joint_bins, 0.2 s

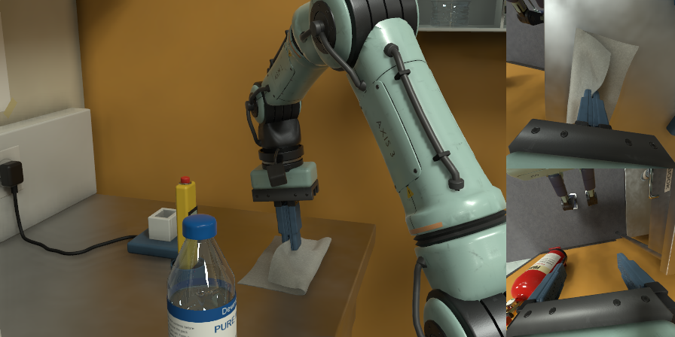R joints -49 21 -4 86 -19 82 48, 293 49 1058, 0 0 -100, 0 100 0, 94. L joints 26 9 -11 93 -4 63 -37, 280 449 919, 0 -13 -99, 0 99 -13, 2. Torso joints 282. Camera -554 235 1276, 91 30 -27, 32 -95 0

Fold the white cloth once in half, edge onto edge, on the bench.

128 128 128 128 128 128 128 255 126 129 126 130 114 117 136 0 128
